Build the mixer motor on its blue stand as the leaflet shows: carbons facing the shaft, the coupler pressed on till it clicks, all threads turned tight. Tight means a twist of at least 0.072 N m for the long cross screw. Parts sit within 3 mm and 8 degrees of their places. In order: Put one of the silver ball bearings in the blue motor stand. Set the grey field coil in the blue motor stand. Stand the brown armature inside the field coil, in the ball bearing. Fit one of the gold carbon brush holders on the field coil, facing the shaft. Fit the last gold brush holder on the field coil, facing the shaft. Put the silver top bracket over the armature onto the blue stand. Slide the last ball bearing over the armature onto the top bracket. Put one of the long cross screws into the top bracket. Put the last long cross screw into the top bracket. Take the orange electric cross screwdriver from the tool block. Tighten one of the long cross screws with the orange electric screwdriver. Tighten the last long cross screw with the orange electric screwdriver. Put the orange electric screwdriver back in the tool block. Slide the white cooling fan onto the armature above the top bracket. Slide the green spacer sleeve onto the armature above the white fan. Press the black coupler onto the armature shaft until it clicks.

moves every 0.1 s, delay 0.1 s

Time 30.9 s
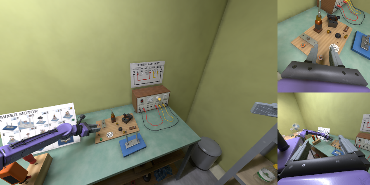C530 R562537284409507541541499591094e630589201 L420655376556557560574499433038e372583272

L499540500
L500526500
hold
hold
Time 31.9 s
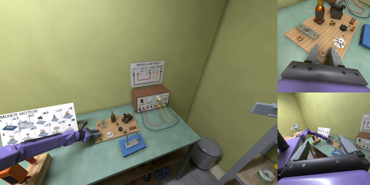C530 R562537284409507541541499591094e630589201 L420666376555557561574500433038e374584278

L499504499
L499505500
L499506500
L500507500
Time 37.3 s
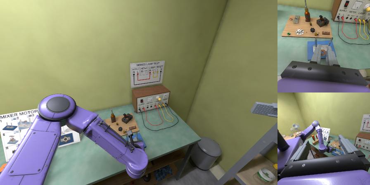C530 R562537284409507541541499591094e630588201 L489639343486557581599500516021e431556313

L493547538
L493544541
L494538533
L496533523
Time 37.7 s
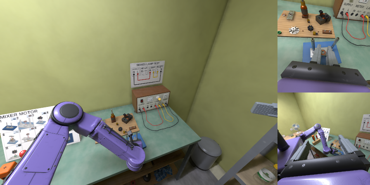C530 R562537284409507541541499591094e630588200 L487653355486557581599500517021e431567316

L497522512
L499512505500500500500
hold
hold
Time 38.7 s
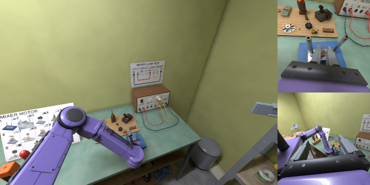C530 R562537284409507541541499591094e630588200 L486660358486557581599500517021e432572317

L500507500
L500507500
L500507500
L500508500
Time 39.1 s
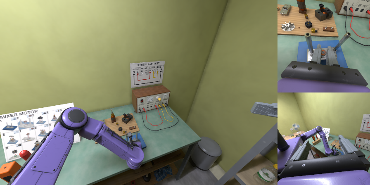C530 R562537284409507541541499591094e630588201 L486662358486557581599500517021e433573318

L500500501
hold
hold
hold
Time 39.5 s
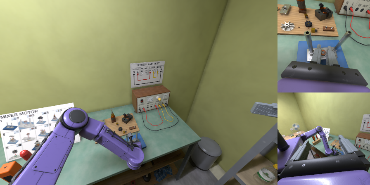C530 R562537284409507541541499591094e630588200 L486662357486557581599500517021e433573317

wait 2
L500500500
L500502500
L500504500
L500505500
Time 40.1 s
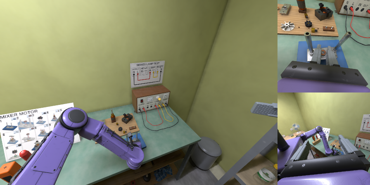C530 R562537284409507541541499591094e630588200 L486662358486557581599500517021e433573317

L500507500
L500508500499500500500
L500510501
L500501501499500500500
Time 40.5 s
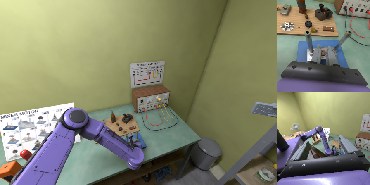C530 R562537284409507541541499591094e630588201 L487662358486556582599500517021e434574318

hold
hold
hold
hold
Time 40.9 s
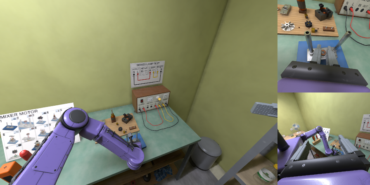C530 R562537284409507541541499591094e630588200 L486662357486557581599500517021e433573317

hold
L500501500499500500500
L500502500
L500503500
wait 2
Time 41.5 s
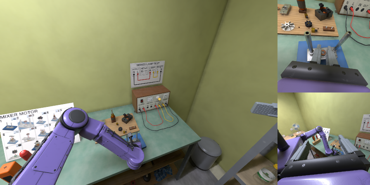C530 R562537284409507541541499591094e630588201 L487662358486557581599500517021e433573318

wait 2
L500503501
hold
L501503500
L501504499
L500503499
L499503500
hold
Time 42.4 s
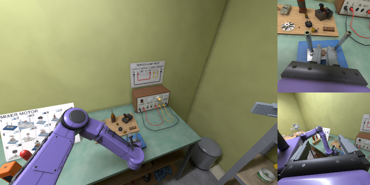C530 R562537284409507541541499591094e630588201 L487662358486557581599500517021e434573318

L499503499
L499503500
L498504501
hold
L499503502
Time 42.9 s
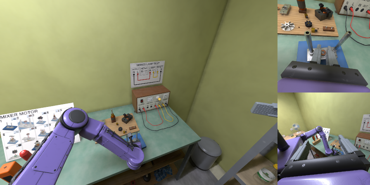C530 R562537284409507541541499591094e630588201 L486662358486557581599500517021e433573318

L500503502
hold
L500504502
L501504502
L501503502
L502503501
hold
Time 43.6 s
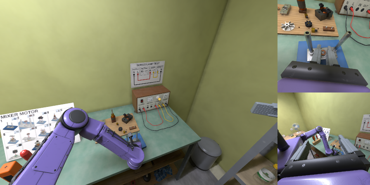C530 R562537284409507541541499591094e630588201 L487662358486557581599500517021e433573318

L502504500
L501503500
L502503499
L501503498
hold
L500503498
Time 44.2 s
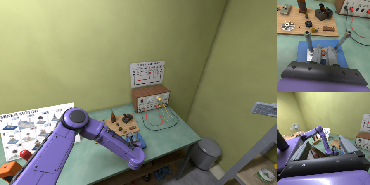C530 R562537284409507541541499591094e630588201 L487662358485557581598500517021e434573318

L499503498
hold
L498503498
L498503499
L497503499
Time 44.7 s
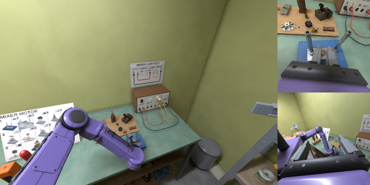C530 R562537284409507541541499591094e630588201 L486662357486557581599500517021e433573317

L497503500
L496503501
L497503502
L497503503
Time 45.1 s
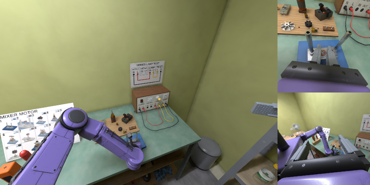C530 R562537284409507541541499591094e630588201 L486662358487557581599500516021e432573318

L497504503
L498504504
L498504505
L499504505
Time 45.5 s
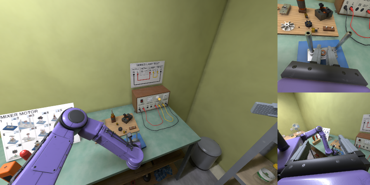C530 R562537284409507541541499591094e630588201 L486662358487557581599500516021e432573318

L499503505
L500504506
L501504506
hold
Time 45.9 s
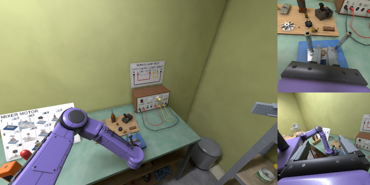C530 R562537284409507541541499591094e630588201 L486662358486558581599500517021e433574318

L502503506
L501503504
L501504503500500500500
L500504501500499499500
L500503500
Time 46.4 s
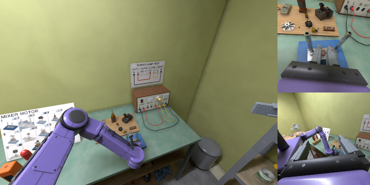C530 R562537284409507541541499591094e630588201 L487662358485557581598501517021e433574318

L499503499
L499503498499499500500
L498503497
hold
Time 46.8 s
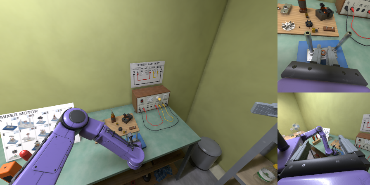C530 R562537284409507541541499591094e630588201 L486662358485557581598500518021e433573317

hold
L500503498
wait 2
L500504497
L500503496
L500503495499500500500
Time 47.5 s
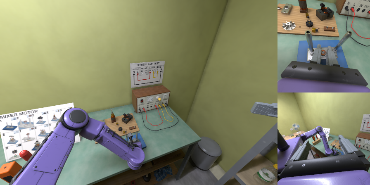C530 R562537284409507541541499591094e630588200 L486662357484557581598500519021e434573317

hold
L499503494
L499503493
L498503492
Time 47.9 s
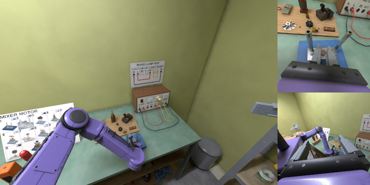C530 R562537284409507541541499591094e630588200 L486662357485556581598500519021e434573317

hold
L498503494499500500500
L498503497500500500500
L498503498
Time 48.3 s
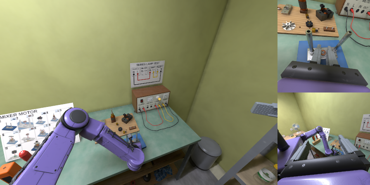C530 R562537284409507541541499591094e630588200 L486662357485555582598499519021e434573317

L499502500500500500500
L499500501500501500500
L500499503
L500500503
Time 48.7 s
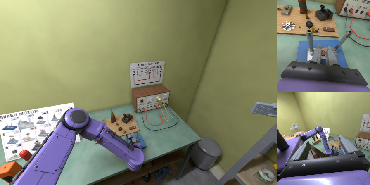C530 R562537284409507541541499591094e630588201 L486662357486555582598499518021e434573317

L500501503500501500500
L500502502
L500503502
L500504502
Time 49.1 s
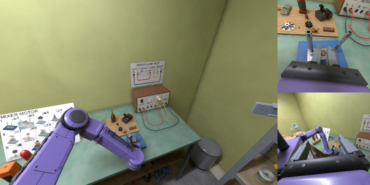C530 R562537284409507541541499591094e630588201 L486662358486555582599499517021e434574318

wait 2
L499504502
hold
L498503502
L497503502
L496504503
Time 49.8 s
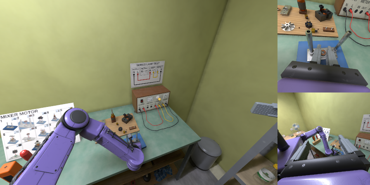C530 R562537284409507541541499591094e630588201 L486662358486555583599499517021e434574318

hold
L495503504
L494503505
L494504505
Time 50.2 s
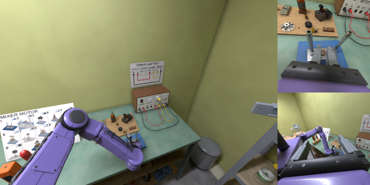C530 R562537284409507541541499591094e629588201 L486662358487555583599499516021e432574318

L493504506
L493504506500499501500
L495504504
L497504503499500500500
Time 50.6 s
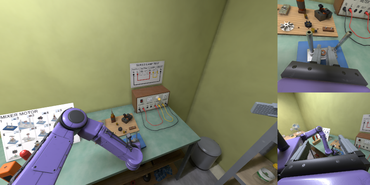C530 R562537284409507541541499591094e629588201 L485662358488555582599498516021e431574318

L498504502
L500503501499501499500
L501502500499502500500
L502501499
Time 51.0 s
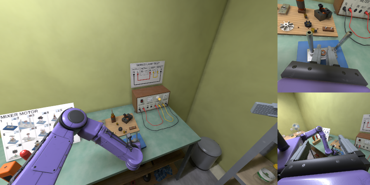C530 R562537284409507541541499591094e630588201 L486662358489556582599498515021e432574318

L502502499500502500500
L502502498
hold
L501503499499501500500
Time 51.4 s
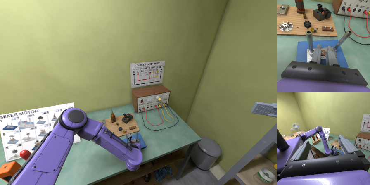C530 R562537284409507541541499591094e630588201 L487662357490555583599498513021e432573317

L501503501
hold
hold
L502503502
L503503503
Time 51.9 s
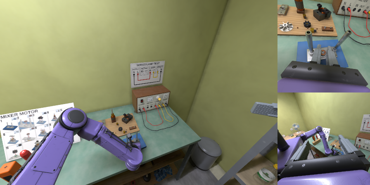C530 R562537284409507541541499591094e630588201 L487662358490556582599499513021e432573318

L503503504
L504503505
L505503505
L506503505
L506502506
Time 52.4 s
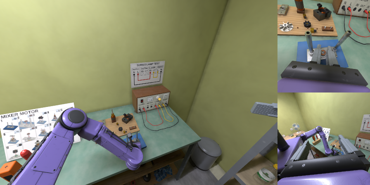C530 R562537284409507541541499591094e630588201 L487662358489556582599499513021e433574318

L505501505
L503500503500500498500
L501499502501499498500
L500500501
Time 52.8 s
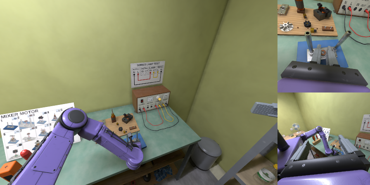C530 R562537284409507541541499591094e630588201 L487662358489557582599499514021e432573318

L499501499501498499500
L498501498
L498502498
hold
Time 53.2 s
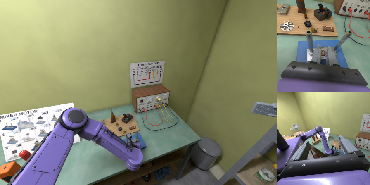C530 R562537284409507541541499591094e630588200 L486662357488556582599498516021e432573317

L498503499
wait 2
R499500501
L499503500
L499503499499501500500
L500504499
L500503498
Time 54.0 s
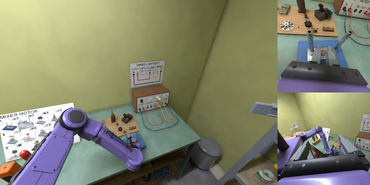C530 R562537284409507541541499591094e630588201 L486662357488555582599498515021e432574317

R500500500
L501503497
L501504496
L502503495
L501503494
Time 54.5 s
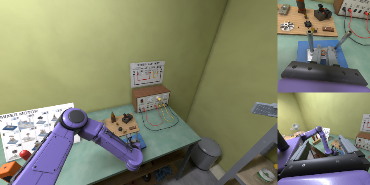C530 R562537284409507541541499591094e630588200 L486662357488555583599498515021e433574317

L501503493
L501503492
L501503491
L501503492
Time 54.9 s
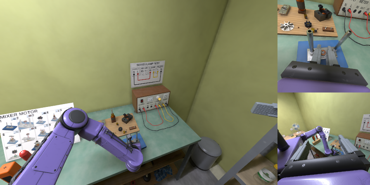C530 R562537284409507541541499591094e630588200 L486662357488554583599498515021e433573317

L500503494
L500503496
L500503498
L499503500
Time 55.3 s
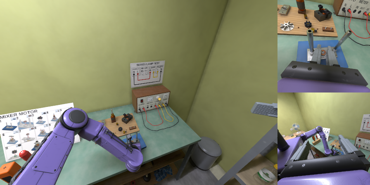C530 R562537284409507541541499591094e630588200 L486662357489555583599498515021e433573317

L499503502
L499503503
hold
L499503503
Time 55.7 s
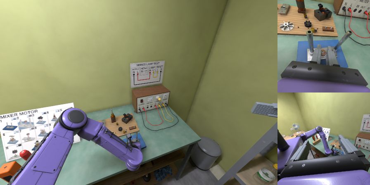C530 R562537284409507541541499591094e630588201 L486662358489556582599498515021e432574318

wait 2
L498503502
hold
L497503503
L498503503
L498504504500502500500
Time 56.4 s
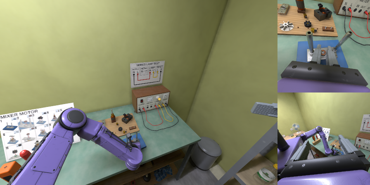C530 R562537284409507541541499591094e630588201 L486662358489556582599498515021e431574318

hold
L497503504500500500500
L497503504500497500500
L497504505
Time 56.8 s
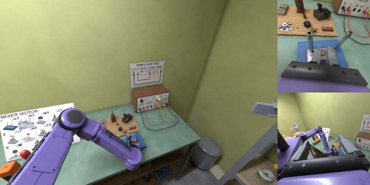C530 R562537284409507541541499591094e630588201 L486662358490556582599498514021e431574318

L497504505500498500500
L498503505500502500500
hold
L497504506500501501500
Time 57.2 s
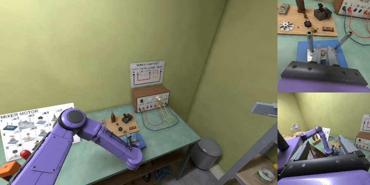C530 R562537284409507541541499591094e630588201 L486662358490556582599498514021e430574318

L497504506500498501500
L497504506500496501500
L497503505
L498501503500498500500
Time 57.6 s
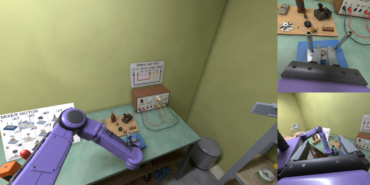C530 R562537284409507541541499591094e630588201 L486662358488556582599499515021e431574318

L498500502
hold
L498500502501500500500
hold
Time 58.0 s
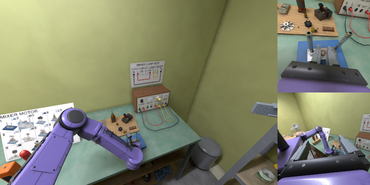C530 R562537284409507541541499591094e630588201 L486662358488557582599498516021e431574317

hold
R499500501
L500500500500500500500
hold
hold
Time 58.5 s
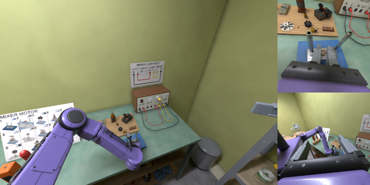C530 R562537284409507541541499591094e630588201 L486662358488556582599498515021e431574317

hold
hold
L499500500500500500510
hold
hold
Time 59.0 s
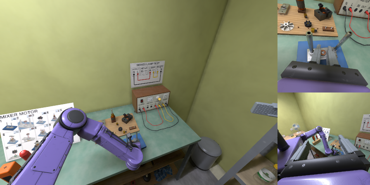C530 R562537284409507541541499591094e630588200 L486662357489556582599498515030e431574317

hold
hold
L499500500
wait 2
L499488501500501500500
L498474502
L498456502
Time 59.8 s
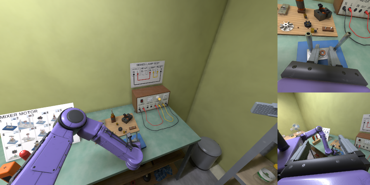C530 R562537284409507541541499591094e630588200 L486659358489556582599498514030e430572317

L498445501500501500500
L498439502499501500500
L497440505497503500500
L495456515493506501500
